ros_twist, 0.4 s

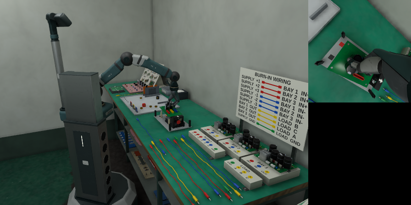R 242 -509 924, -32 53 -79, 41 -67 -62, 0, tips 59 54 111, 20 44 120, 5 35 74. Base. Camera -1328 -916 1527, 90 30 -33, 31 -95 -3

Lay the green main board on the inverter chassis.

twist: {linear: {x: -0.001, y: -0.003, z: -0.005}, angular: {x: -0.02, y: -0.01, z: -0.07}}
gripper: {position: 0.000}
thumb: {thumb_x: 0.000, thumb_y: 0.000, thumb_z: 0.000}
index: {index_x: 0.000, index_y: 0.000, index_z: 0.000}
middle: {middle_x: 0.000, middle_y: 0.000, middle_z: 0.000}
cmd_vel: {linear: {x: 0.000, y: 0.000}, angular: {z: 0.000}}
